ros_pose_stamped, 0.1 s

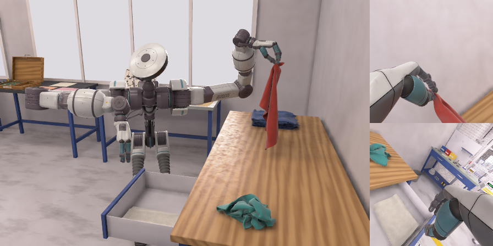R 630 -128 972, -1 0 -100, 100 -1 -1, 38, tips 21 29 153, 30 87 155, 6 87 155. L 316 729 1371, 28 45 -85, -45 -72 -53, 0, tips 21 -55 152, 37 -69 155, 6 -58 152. Base. Camera 2015 -34 1587, -94 13 -31, 14 99 0
right_pose: {position: {x: 0.6301, y: -0.1281, z: 0.9723}, orientation: {x: -0.712, y: -0.702, z: 0.003, w: 0.003}}
right_gripper: {position: 0.0383}
right_thumb: {thumb_x: 0.0214, thumb_y: 0.0286, thumb_z: 0.1534}
right_index: {index_x: 0.0297, index_y: 0.0872, index_z: 0.1547}
right_middle: {middle_x: 0.0056, middle_y: 0.0872, middle_z: 0.1548}
left_pose: {position: {x: 0.3161, y: 0.7294, z: 1.3715}, orientation: {x: -0.924, y: 0.266, z: -0.076, w: 0.264}}
left_gripper: {position: 0.0000}
left_thumb: {thumb_x: 0.0210, thumb_y: -0.0553, thumb_z: 0.1521}
left_index: {index_x: 0.0367, index_y: -0.0687, index_z: 0.1551}
left_middle: {middle_x: 0.0061, middle_y: -0.0583, middle_z: 0.1520}
base: {forward: 0.0000, left: 0.0000, turn_left: 0.000}

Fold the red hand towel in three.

right_pose: {position: {x: 0.6299, y: -0.1281, z: 0.9725}, orientation: {x: -0.712, y: -0.702, z: 0.003, w: 0.003}}
right_gripper: {position: 0.0387}
right_thumb: {thumb_x: 0.0211, thumb_y: 0.0278, thumb_z: 0.1538}
right_index: {index_x: 0.0297, index_y: 0.0870, index_z: 0.1550}
right_middle: {middle_x: 0.0053, middle_y: 0.0878, middle_z: 0.1550}
left_pose: {position: {x: 0.3272, y: 0.7243, z: 1.3715}, orientation: {x: -0.922, y: 0.273, z: -0.078, w: 0.263}}
left_thumb: {thumb_x: 0.0257, thumb_y: -0.0853, thumb_z: 0.1370}
left_index: {index_x: 0.0287, index_y: -0.0457, index_z: 0.1439}
left_middle: {middle_x: 0.0064, middle_y: -0.0523, middle_z: 0.1488}
base: {forward: 0.0000, left: 0.0000, turn_left: 0.013}
